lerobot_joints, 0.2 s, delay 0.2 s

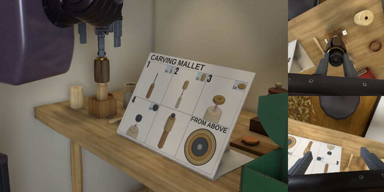R joints 160 26 -119 135 -47 46 -159, 300 -70 331, 0 0 -100, 0 100 0, 110. L joints 118 18 -121 80 -73 30 -81, 559 120 245, 0 0 -100, 76 65 0, 30. Torso joints 754. Base. Camera -545 -710 470, 83 48 -27, 51 -86 1
{"right_j1.pos": 159.8, "right_j2.pos": 26.0, "right_j3.pos": -119.4, "right_j4.pos": 135.3, "right_j5.pos": -47.2, "right_j6.pos": 46.5, "right_j7.pos": -158.9, "right_grip.pos": 100, "left_j1.pos": 118.0, "left_j2.pos": 18.3, "left_j3.pos": -121.2, "left_j4.pos": 79.9, "left_j5.pos": -73.5, "left_j6.pos": 29.5, "left_j7.pos": -80.5, "left_grip.pos": 27, "t1.pos": 753.9, "forward.pos": 0.0, "left.pos": 0.0, "turn_left.pos": 0.0}

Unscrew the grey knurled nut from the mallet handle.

{"right_j1.pos": 159.8, "right_j2.pos": 26.0, "right_j3.pos": -119.4, "right_j4.pos": 135.2, "right_j5.pos": -47.2, "right_j6.pos": 46.6, "right_j7.pos": -158.9, "right_grip.pos": 100, "left_j1.pos": 117.4, "left_j2.pos": 18.4, "left_j3.pos": -120.4, "left_j4.pos": 79.2, "left_j5.pos": -74.5, "left_j6.pos": 29.4, "left_j7.pos": -30.3, "left_grip.pos": 18, "t1.pos": 753.5, "forward.pos": 0.0, "left.pos": 0.0, "turn_left.pos": 0.0}
